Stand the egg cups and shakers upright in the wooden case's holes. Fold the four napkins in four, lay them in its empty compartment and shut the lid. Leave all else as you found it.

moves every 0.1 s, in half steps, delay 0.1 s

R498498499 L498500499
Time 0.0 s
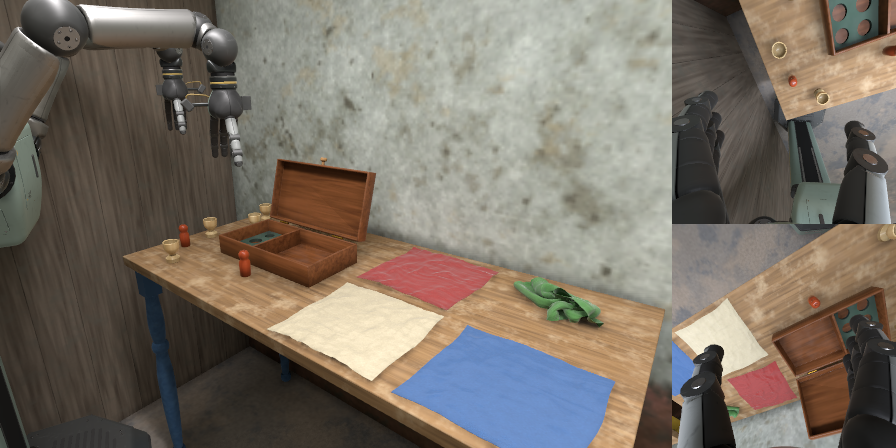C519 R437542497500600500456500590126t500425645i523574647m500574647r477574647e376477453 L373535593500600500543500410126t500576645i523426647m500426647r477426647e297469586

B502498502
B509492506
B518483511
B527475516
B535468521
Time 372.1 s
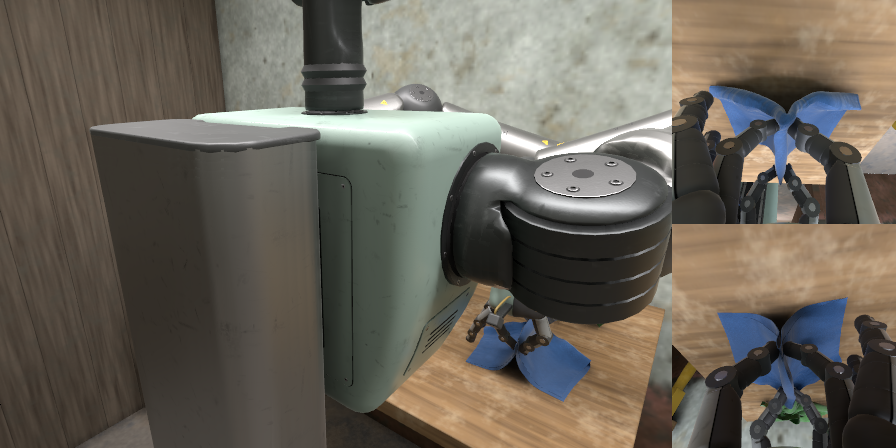C519 R580616411515597517426500567000t500488644i523578645m500506644r477577645e622511366 L596616429487598485574500433000t500510643i523422645m500494645r477422645e534517444

hold
Rt500513494m500483492
R498492501m500483491 L497494500
R498484501t500514494m500482491 L497484500502498499500
R497470503m500481490 L497468503
R495456504t500515493 L494454505
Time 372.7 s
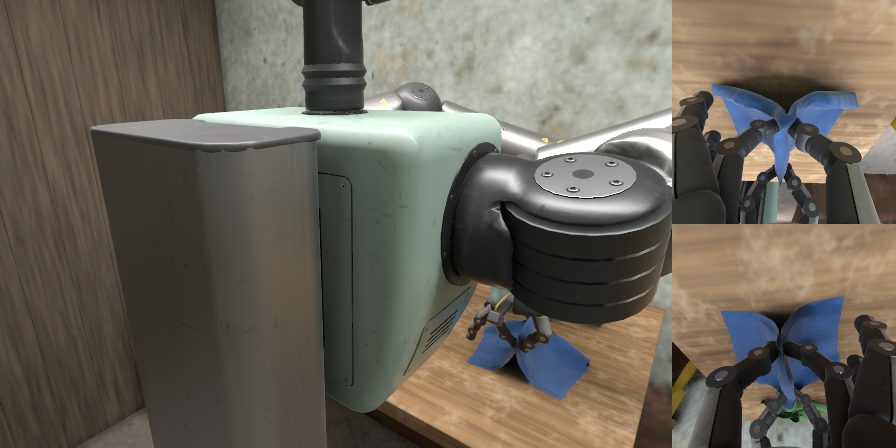C519 R580614411515597517426500567000t500488644i523578645m500506644r477577645e622510365 L596614429488598486574500433000t500510643i523422645m500494645r477422645e533515444

R495446507502498499500m500480490 L494446505
R497442508m500480489 L494442505500498500500
R495440510t500516493m500479489e483440486 L494440508502498499500
R492444512500498500500t500516492m500478488e474430488 L490444513
R489446518502498499500t500517492 L487446519
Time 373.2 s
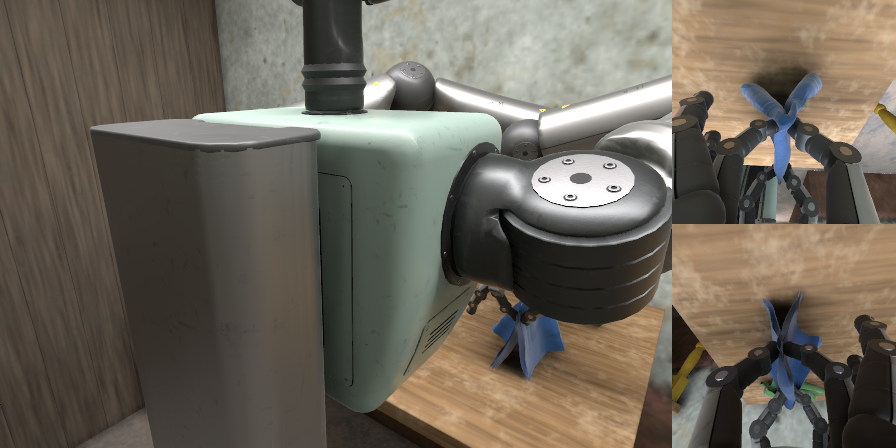C519 R579600413516597518425500566000t500488644i523578645m500506644r477577645e620499361 L595600431489598487575500434000t500510643i523422645m500494645r477422645e530506445

R486446523503500497500m500477487 L484446522502498499500
R483450526t500518491 L481448527
R479454531502500499500m500476486 L478454530502500499500
R476458534503500497500e469470519 L475458532503502497500
R473462536t500519491m500475486e453452519 L470462536e468462515
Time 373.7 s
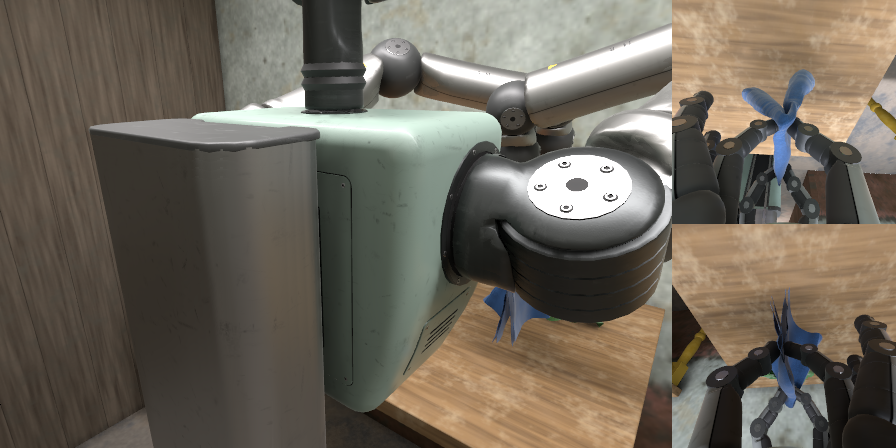C519 R576586420517597520425500566000t500488644i523578645m500506644r477577645e614488362 L592586438490599488576500434000t500510643i523422645m500494645r477422645e524497448

R463470540502500499500t500519490m500475485e448458529 L462470541502500499500e462464520
R455478546503500497500e452476542 L454478548
R449490552e454492553 L449490552502500499500
R445496555e449498557 L445496555
R442500555502500499500 L444500554502500499500
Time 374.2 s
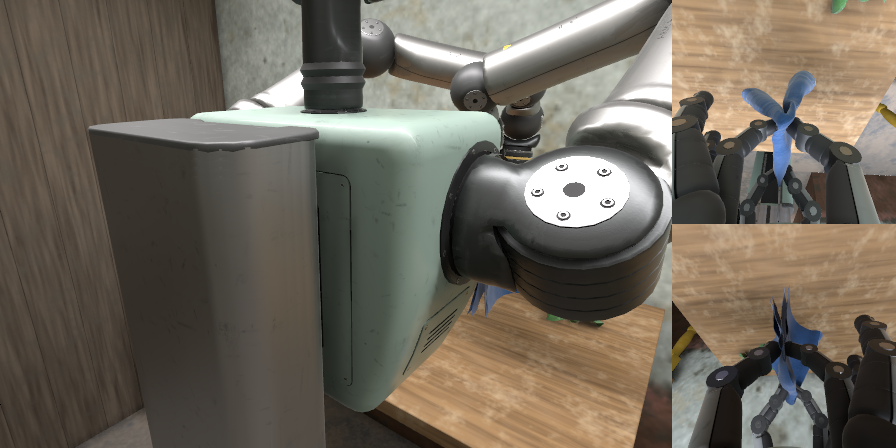C519 R566579432519596521425500566000t500488644i523578645m500506644r477577645e601480371 L581579450492599490575500434000t500510643i523422645m500494645r477422645e513489456

R442500552503500497500 L442500552503500497500
R444498551 L442498552
R444498551 L442498552503500500500
R444500551504498499500 L444500551503500500500
R445500553e437506541 L445500553
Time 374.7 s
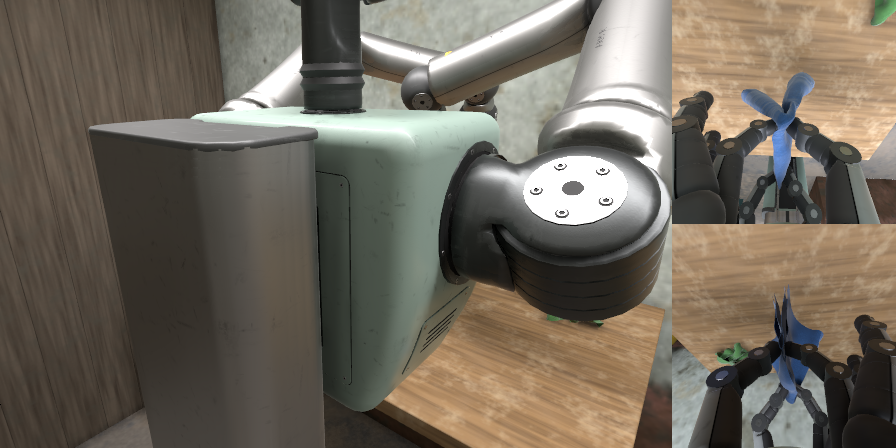C519 R550579447520595522425500566000t500488644i523578645m500506644r477577645e586481386 L566579465493599492575500434000t500510643i523422645m500494645r477422645e498486466

R448500547503500497500 L450498549502500499500
R456498541 L453498540e457504524
R468498527 L467500529
R482498516 L482500516503500500500
R492500507 L494498505
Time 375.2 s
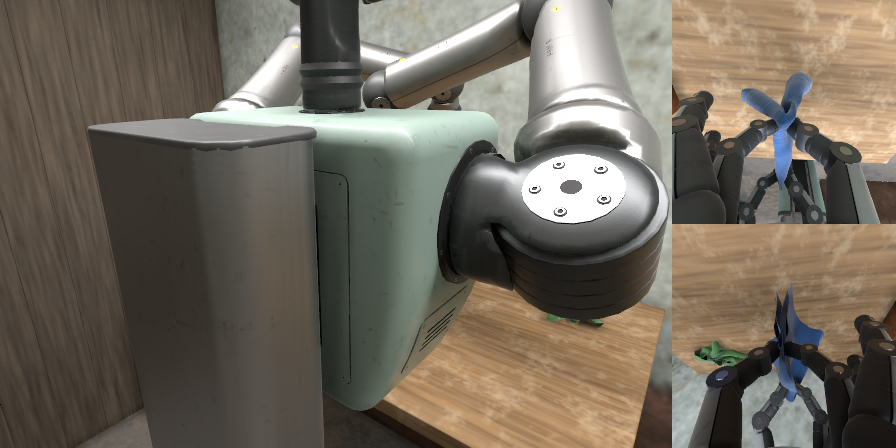C519 R538579460522595524425501566000t500488644i523578645m500506644r477577645e572483395 L554580478494600493575499434000t500510643i523422645m500494645r477422645e486486473

hold
hold
hold
hold
hold
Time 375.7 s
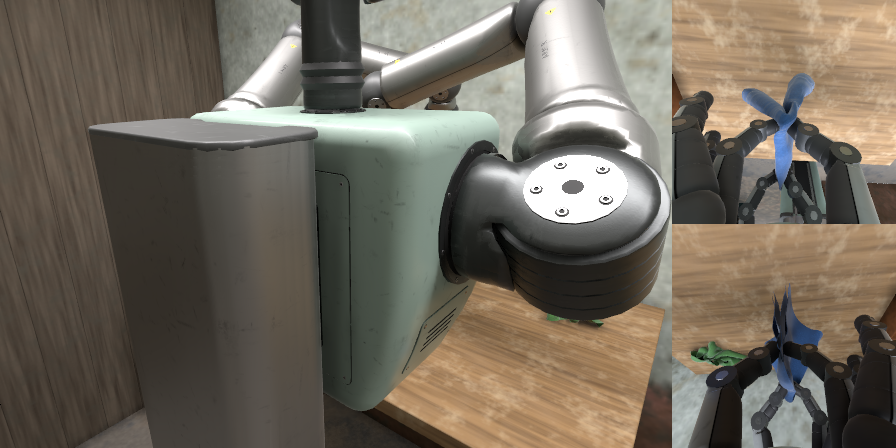C519 R537579461521595524425500566000t500488644i523578645m500506644r477577645e570483396 L553579479494600494575500434000t500510643i523422645m500494645r477422645e485486473

R502498496
L500498494
R502498496
hold
hold
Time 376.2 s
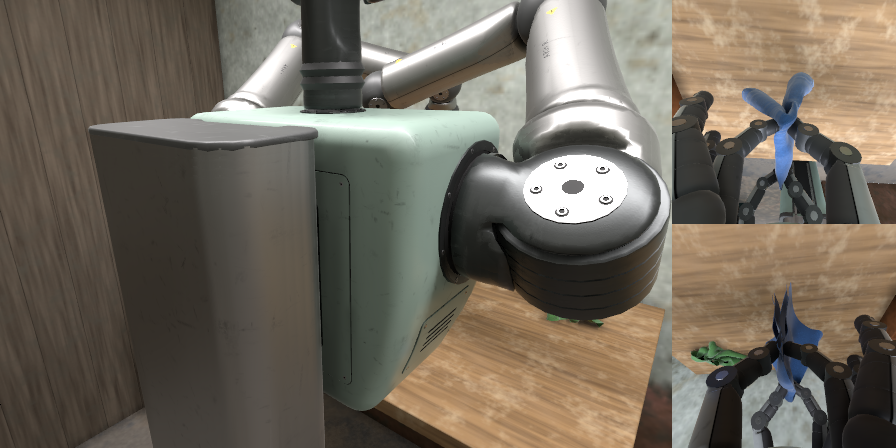C519 R537579460521595524425500566000t500488644i523578645m500506644r477577645e571483395 L553579478494600494575500434000t500510643i523422645m500494645r477422645e485486473

hold
hold
hold
hold
B500504500
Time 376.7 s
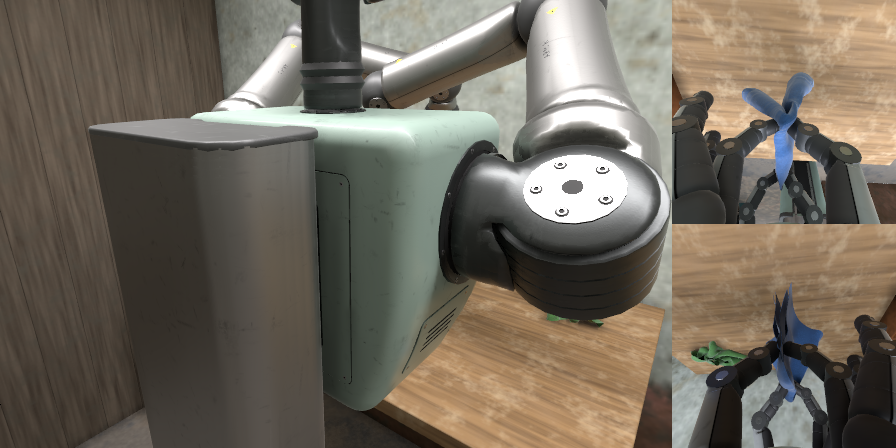C519 R537579460521595524425500566000t500488644i523578645m500506644r477577645e571483395 L553579478494600494575500434000t500510643i523422645m500494645r477422645e485486473

B500512500
L499500498499500498500 B500521500
B500529499
B500536499
B500543500
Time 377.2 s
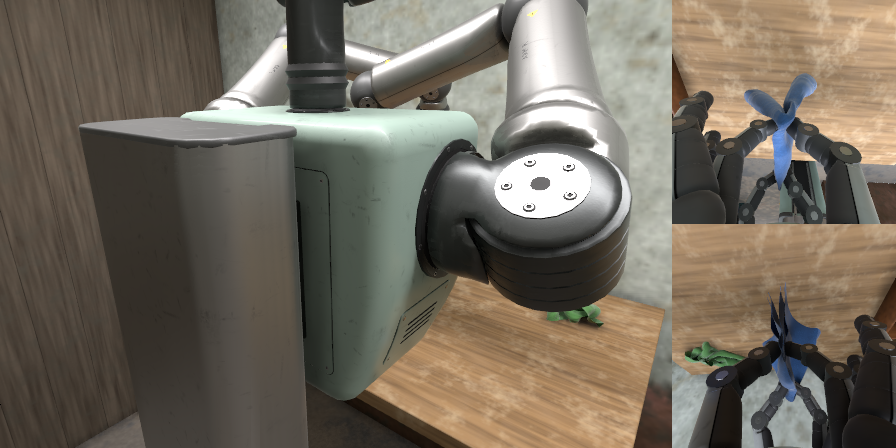C519 R532579465521595524425500566000t500488644i523578645m500506644r477577645e565483401 L547579483494600493575500434000t500510643i523422645m500494645r477422645e479486478

B501549500
B501554499
B501558499
B500562499
B500565500
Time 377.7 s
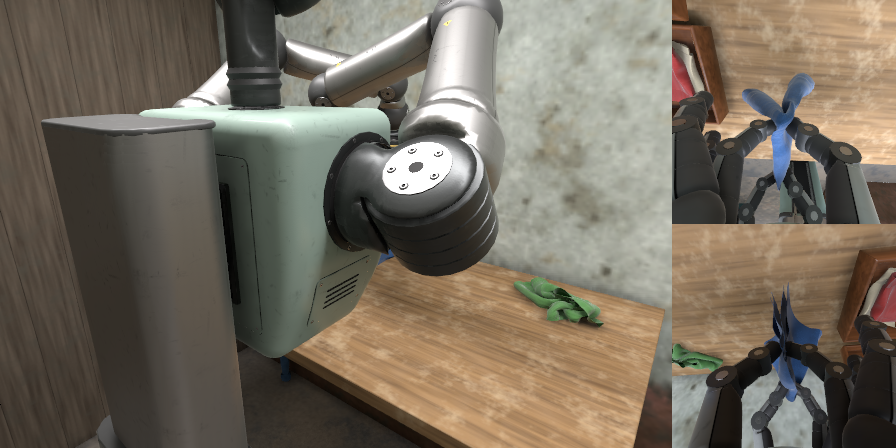C519 R511579483521595524425500566000t500488644i523578645m500506644r477577645e545483418 L527580501495600493575500434000t500510643i523422645m500494645r477422645e459486496

B500564499
L500498497 B501567500
B501565499
B500561499
B500559499
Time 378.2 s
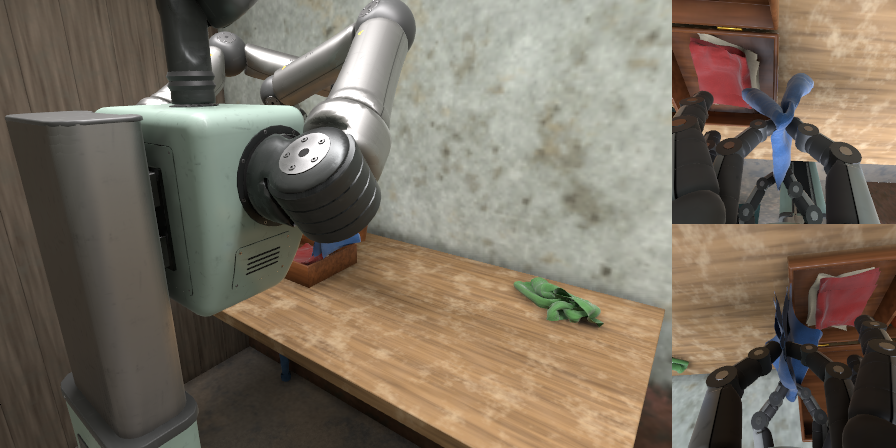C519 R487579504521595524425500566000t500488644i523578645m500506644r477577645e518483442 L503579522495600493575500434000t500510643i523422645m500494645r477422645e433486520

B500556499
B500550500
B500544500
B501537500
B501529499
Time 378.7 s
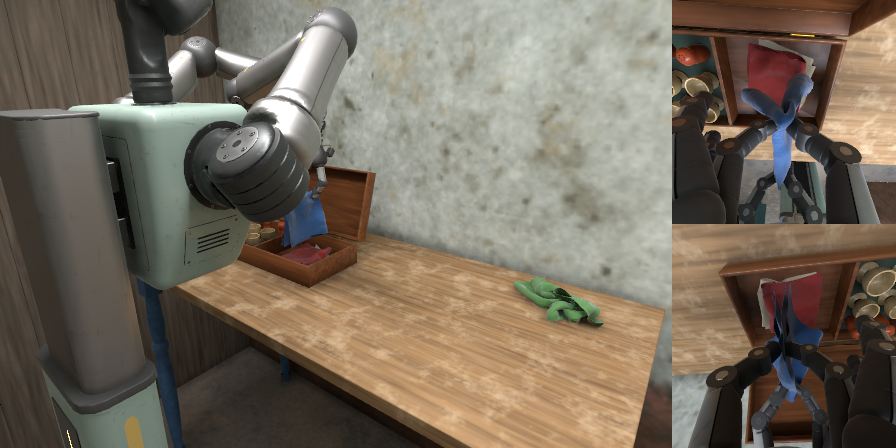C519 R463579526522595524425500566000t500488644i523578645m500506644r477577645e496483460 L479580544495600493575499434000t500510643i523422645m500494645r477422645e411486539

B500521500
B500513500
B500506500
hold
hold
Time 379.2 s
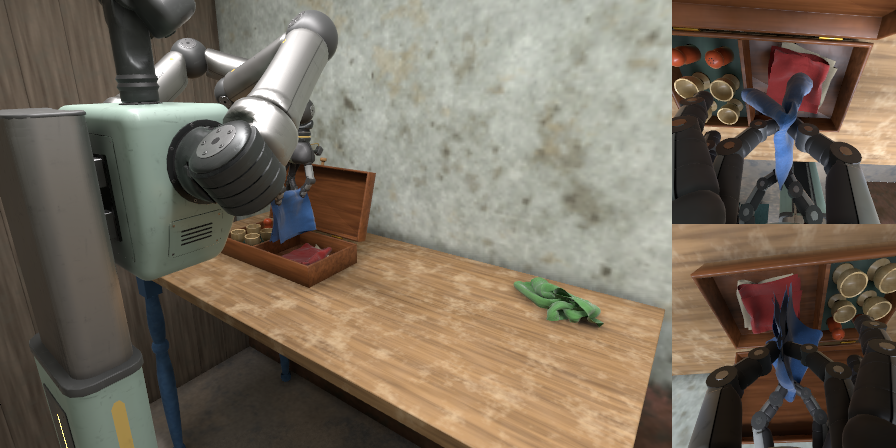C519 R456579533522595524425500566000t500488644i523578645m500506644r477577645e489483467 L471579550495600493575499433000t500510643i523422645m500494645r477422645e403486546

hold
hold
hold
hold
hold
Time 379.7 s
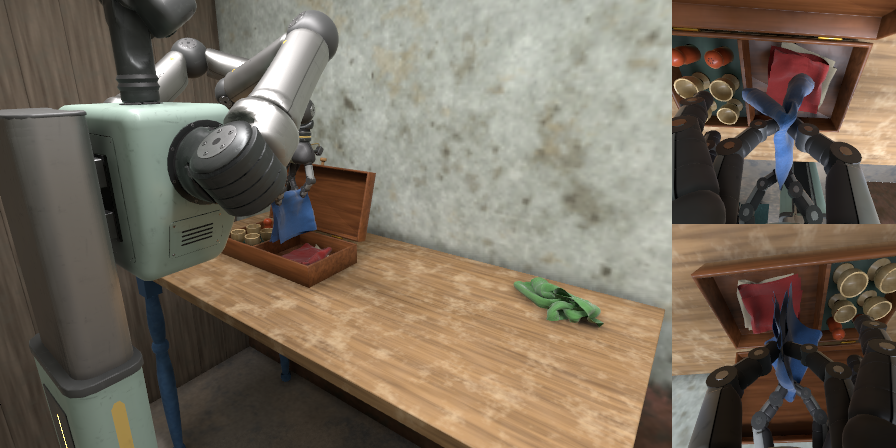C519 R456579533522595524425500566000t500488644i523578645m500506644r477577645e489483467 L472579550495600493575500433000t500510643i523422645m500494645r477422645e403486546

hold
hold
hold
hold
hold
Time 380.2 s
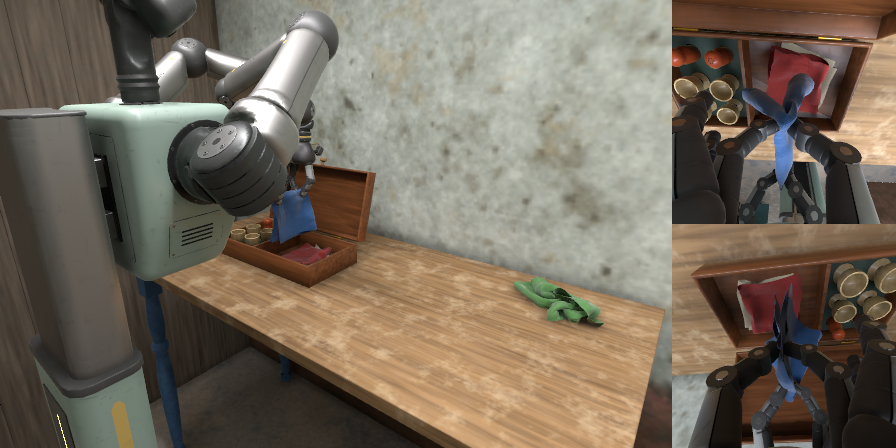C519 R456579533522595524425500566000t500488644i523578645m500506644r477577645e489483467 L472579550495600493575500433000t500510643i523422645m500494645r477422645e403486546

hold
hold
hold
hold
hold
